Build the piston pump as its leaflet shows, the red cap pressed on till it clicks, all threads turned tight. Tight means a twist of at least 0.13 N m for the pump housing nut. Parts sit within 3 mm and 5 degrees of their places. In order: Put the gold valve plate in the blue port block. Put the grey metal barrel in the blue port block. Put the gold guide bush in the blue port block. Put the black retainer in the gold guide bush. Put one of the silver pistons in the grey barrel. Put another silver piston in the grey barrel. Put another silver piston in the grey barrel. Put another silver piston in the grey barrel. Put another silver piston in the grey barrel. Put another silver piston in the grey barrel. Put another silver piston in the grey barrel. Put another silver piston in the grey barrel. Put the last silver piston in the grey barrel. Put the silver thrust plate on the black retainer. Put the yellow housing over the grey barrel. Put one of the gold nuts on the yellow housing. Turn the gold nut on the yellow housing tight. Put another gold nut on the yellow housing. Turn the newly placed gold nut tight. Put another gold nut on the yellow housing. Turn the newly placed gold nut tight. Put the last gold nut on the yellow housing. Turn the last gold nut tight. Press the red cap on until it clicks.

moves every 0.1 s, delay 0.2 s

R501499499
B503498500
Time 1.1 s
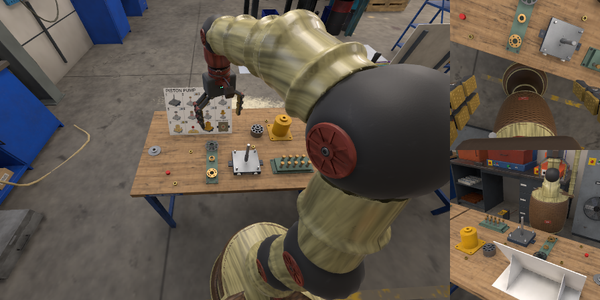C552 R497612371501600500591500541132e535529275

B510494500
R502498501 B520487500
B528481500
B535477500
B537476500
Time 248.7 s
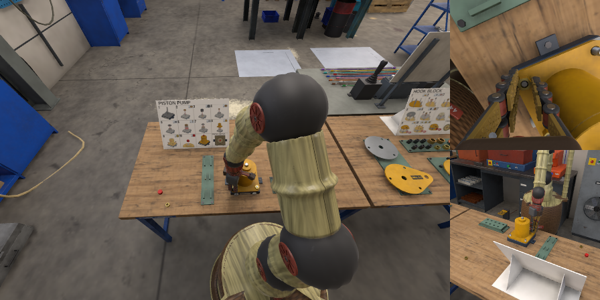C552 R513707351504600505530494595019e526545302

R500499498503561503500
R500499499503560503500
R500499499503560504500
R500499499503561504500
R500499499503561504500
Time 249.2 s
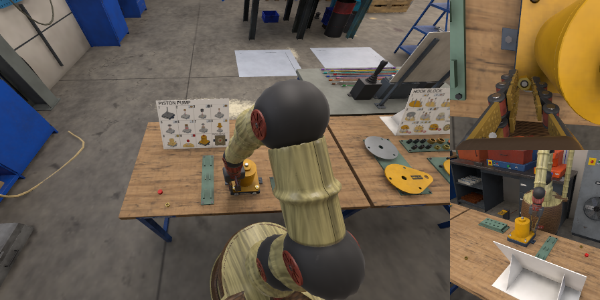C552 R513707351506600505599494512019e527547300

R500499500503556503510
R500498500502537502506
R500498500501513501500
R500498500500480500500
R501499499499455498500
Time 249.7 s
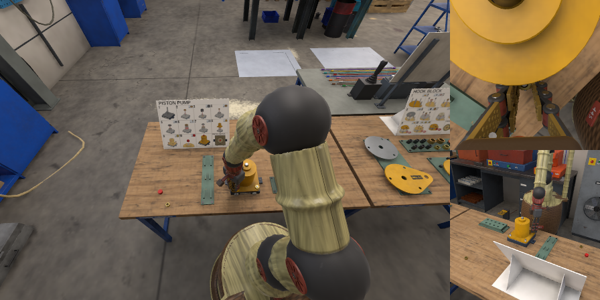C552 R513707351506600505571499430019e527548298

R501499499498442497500
R501499499497440497500
R501498500497440497500
R501499499497440497500
R501498499497440497500
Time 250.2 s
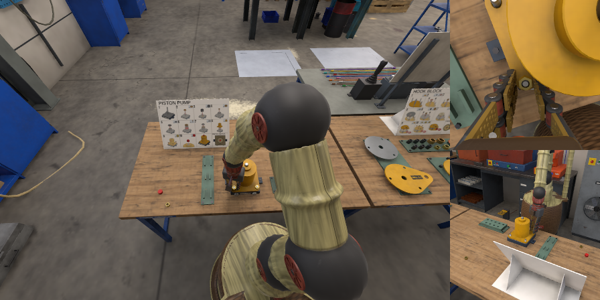C552 R513707351505600506599496487025e527547299

R501498499497440497500
R501499499497440497500
R501499500497439497500
R501499500497439497500
R501498500497440497500
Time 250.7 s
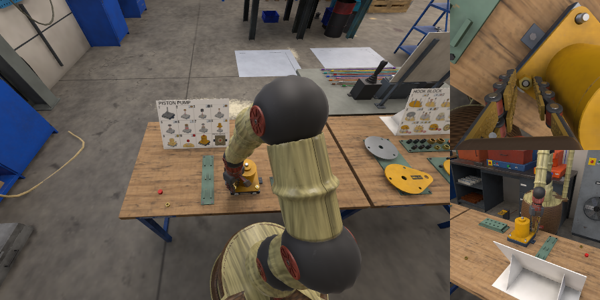C552 R513707351505600505561493579025e526546301

R501499499497440497500
R501498500498440498500
R501499499497440498500
R501498499498444497489
R501499499499462498500
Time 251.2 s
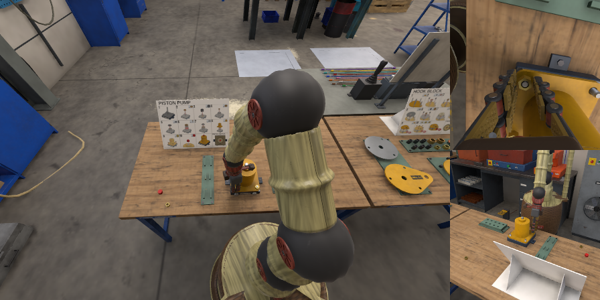C552 R513707351505600505462497593025e526544304

R501499499499483499500
hold
hold
hold
R502499499500501500492
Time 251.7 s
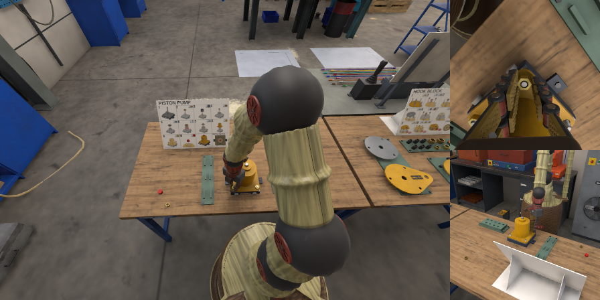C552 R513707351505600505419501559020e525544305

hold
hold
R501499498501523501500
R501499498502546502500
R501499498503559503500
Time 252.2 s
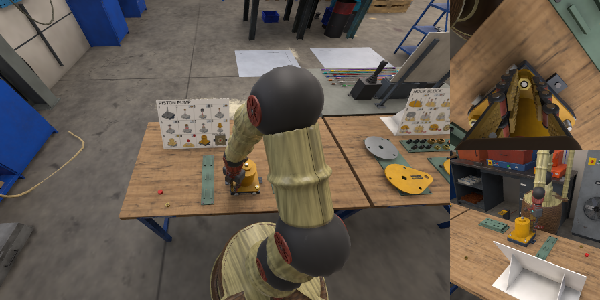C552 R513707351505600505420501560019e526544305

R501499498503561503500
R501499498503561504500
R501498498503561504500
R501498498503561504500
R500499498502561503500
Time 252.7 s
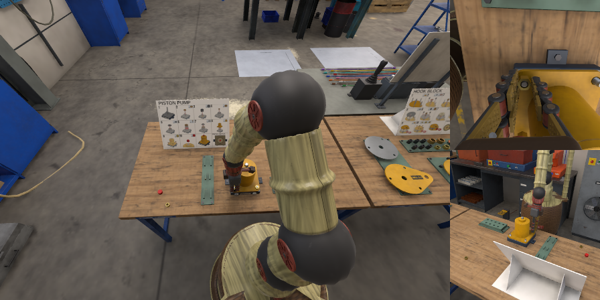C552 R513707351505600505498495600019e526545302

R500499498502561503500
R500499498503561503500
R500499498503562504500
R500499498503561504500
R499499499502561504500
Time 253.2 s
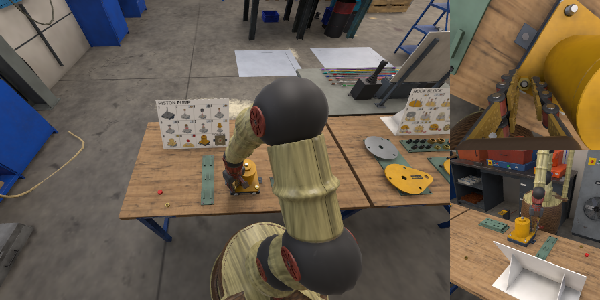C552 R513707351505600505585493552019e526546300

R499499499503561503500
R499499499503561503500
R499499499503557504510
R499499499502538503506
R500498500501514502500
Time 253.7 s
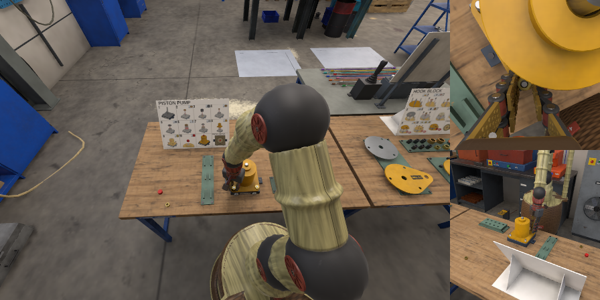C552 R513707351506600505588497452019e527548299

R500498500500481500500
R500498500498456498500
R501499499497443497500
R501499499497440497500
R501499500498440498500
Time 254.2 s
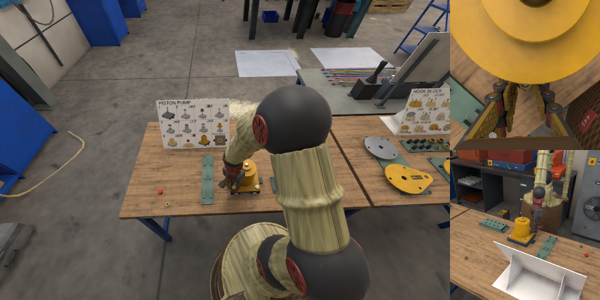C552 R513707351505600505585498448025e527547298

R501499499497439497500
R501498499497439497500
R501498500497440497500
R501499500498440497500
R501499499498440497500
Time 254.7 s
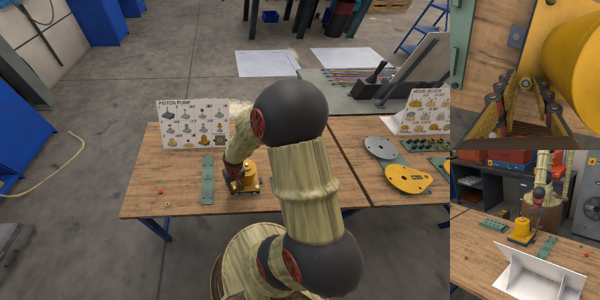C552 R513707351505600505592493538025e526546301

R501498499497440497500
R501498499497440497500
R501499500497440497500
R501499500497440497500
R501499499497440497500
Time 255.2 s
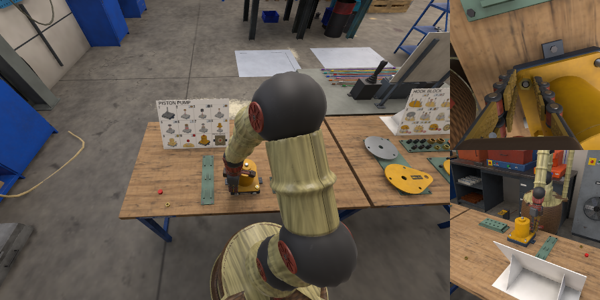C552 R513707351505600505503495600025e526545303

R501499499498443498489
R501499499499462499500
R501498499500487499500
R501498499501520501500
R501499499502545502500
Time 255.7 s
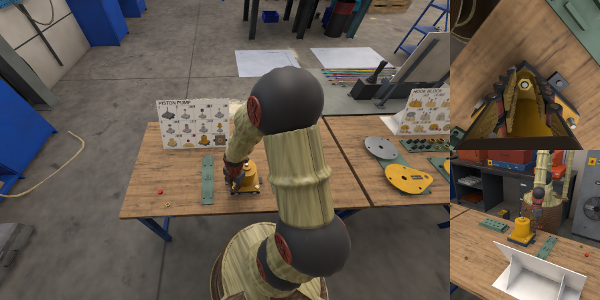C552 R513707351504600505421500562025e525544305

R501499499502558503500
R501499499502560503500
R501499498503561503492
R501499498503561503500
R501499498503561503500
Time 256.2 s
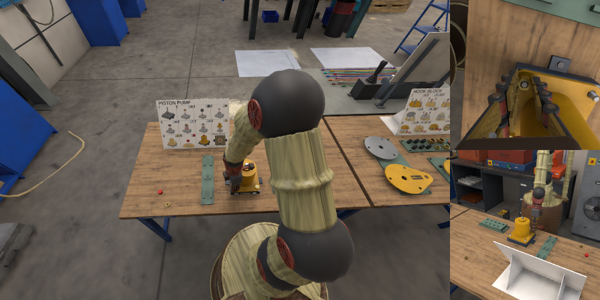C552 R513707351505600505477496597019e526545303

R501499498503561504500
R501499498503561504500
R500499498503560504500
R500499498502560503500
R500499498502561503500
